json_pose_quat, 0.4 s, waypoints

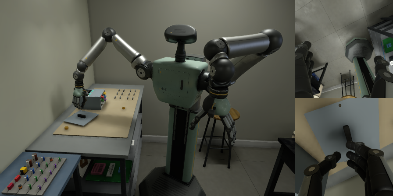R 320 -647 101, 5 -2 -100, 100 2 5, 10, tips 0 -15 145, 23 13 147, 0 13 147, -23 13 147. L 495 341 330, 0 0 -100, 0 -100 0, 126, tips 0 76 145, 23 -74 147, 0 -74 147, -23 -74 147. Base. Camera 1139 472 718, -77 -50 -39, -55 83 2
{"right": {"position": [0.320, -0.647, 0.101], "rotation": [0.023, 0.701, 0.713, 0.011], "gripper": 0.010, "thumb": [0.000, -0.015, 0.145], "index": [0.023, 0.013, 0.147], "middle": [0.000, 0.013, 0.147], "ring": [-0.023, 0.013, 0.147]}, "left": {"position": [0.495, 0.341, 0.330], "rotation": [0.000, -1.000, 0.000, 0.001], "gripper": 0.126, "thumb": [0.000, 0.076, 0.145], "index": [0.023, -0.074, 0.147], "middle": [0.000, -0.074, 0.147], "ring": [-0.023, -0.074, 0.147]}, "base": [0.000, 0.000, 0.000]}

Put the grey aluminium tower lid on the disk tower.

{"right": {"position": [0.338, -0.627, 0.068], "rotation": [0.017, 0.625, 0.780, 0.019], "middle": [0.000, 0.012, 0.147]}}
